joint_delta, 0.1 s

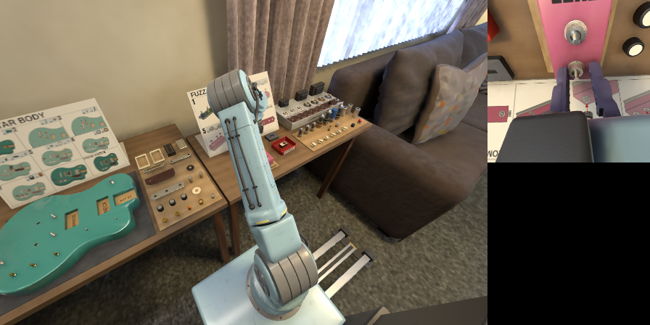R joints 7 47 -34 89 14 63 102, 562 -264 867, -1 1 -100, -16 99 1, 23. Torso joints 461. Camera 7 142 1448, 58 -37 -73, -54 -84 0

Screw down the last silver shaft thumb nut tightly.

R524493541491468492391500
